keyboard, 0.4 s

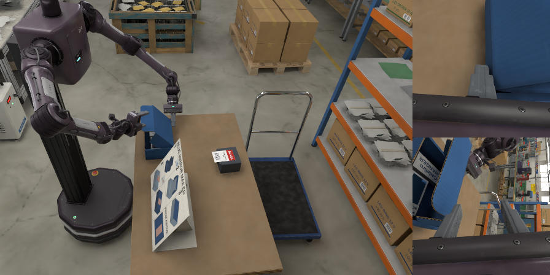R -239 1009 1157, 45 35 82, 25 -93 27, 60. L -115 1229 1370, 9 67 -74, -99 0 -11, 0. Base. Camera 1288, 5 69 72, 100 -6 0

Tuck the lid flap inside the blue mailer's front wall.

R> a2 w89 k13 e16 j10 L> d1
